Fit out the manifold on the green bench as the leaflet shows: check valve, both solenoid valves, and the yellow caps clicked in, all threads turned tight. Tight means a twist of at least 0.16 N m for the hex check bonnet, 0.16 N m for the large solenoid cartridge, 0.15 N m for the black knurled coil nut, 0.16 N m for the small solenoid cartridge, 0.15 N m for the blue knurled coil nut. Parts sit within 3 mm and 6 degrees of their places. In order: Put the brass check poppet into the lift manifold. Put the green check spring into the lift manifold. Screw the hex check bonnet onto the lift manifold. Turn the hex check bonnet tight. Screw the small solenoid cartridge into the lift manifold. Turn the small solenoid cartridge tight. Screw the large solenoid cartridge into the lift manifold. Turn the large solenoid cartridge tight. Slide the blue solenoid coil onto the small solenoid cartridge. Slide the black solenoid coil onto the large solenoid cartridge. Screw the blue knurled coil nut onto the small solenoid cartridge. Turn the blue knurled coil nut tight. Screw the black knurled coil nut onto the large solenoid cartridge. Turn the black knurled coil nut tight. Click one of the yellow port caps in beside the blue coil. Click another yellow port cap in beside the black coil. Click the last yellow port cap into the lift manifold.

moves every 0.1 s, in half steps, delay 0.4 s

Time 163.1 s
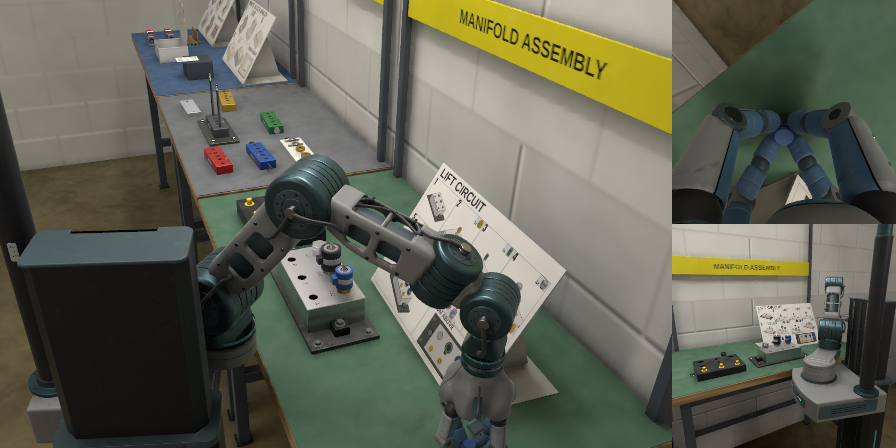C530 R558690422500600499448501585019t500481658i519500657m500519657r481500657e496600450

R444458601501452502500t500510495i486500493m500485493r512500494
R445460603501450502500
R443462604501448502500
R443462604501446502500t500509496i486500493
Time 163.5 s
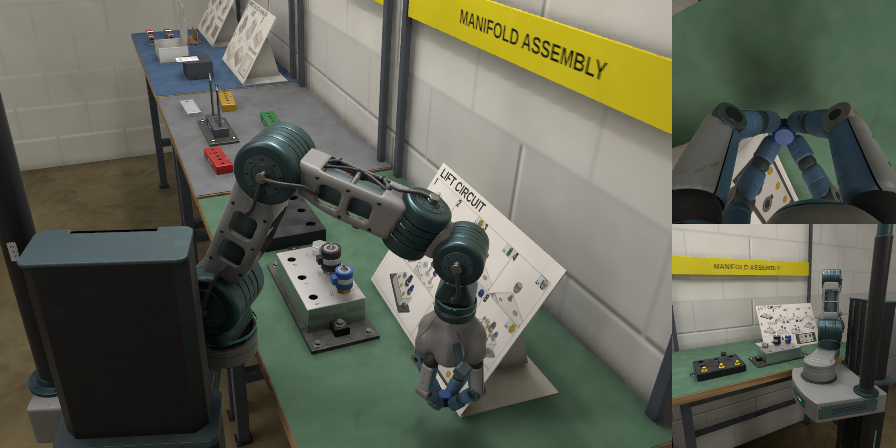C530 R548679440500600499428501570018t500482658i519500657m500519657r481500657e485591459

R443462604501446502500e434496513
R443464604502446504500
R444464601502448504500
R443466604501450502500
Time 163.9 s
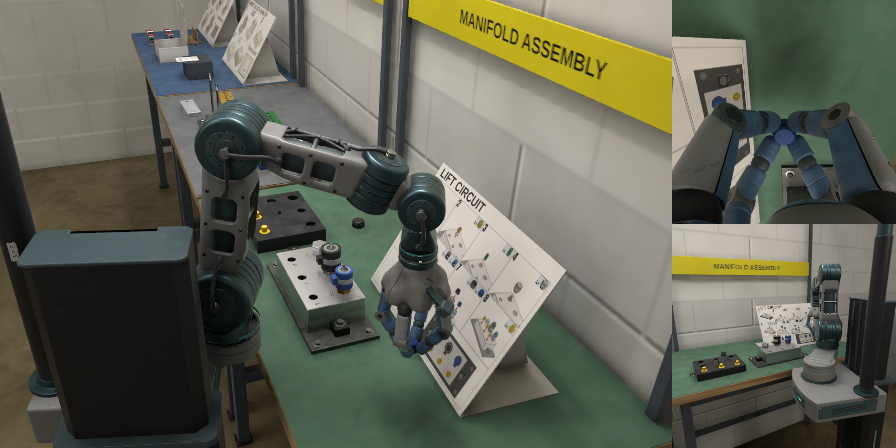C530 R537671461501600499408501539018t500482657i518500657m500519657r481500657e469586468

R444466606501452502500
R445472603501458502500
R447480599502464504500
R455492584502470504500
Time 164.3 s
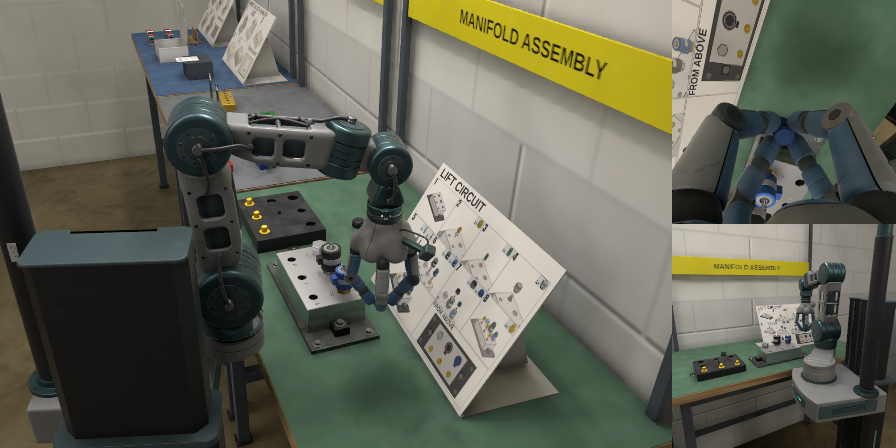C530 R525663482501600499400501502018t500482657i518500657m500519657r481500657e456586470

R468506558501480502500
R483512532501490502500
R493508513501496502500
hold
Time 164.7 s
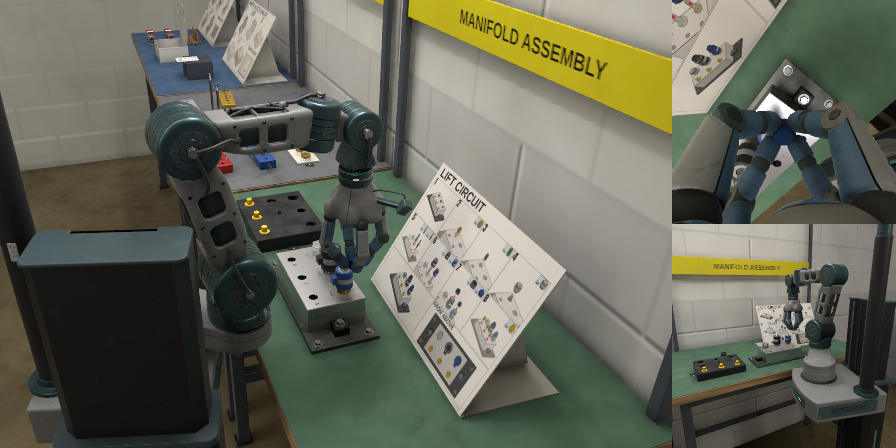C530 R514658503501600500404500474018t500482657i518500657m500519657r481500657e450588470

hold
hold
R500510500t500511495i482500491m501482491r515500493
R502520499t500518490i473500484m501472484r525500486
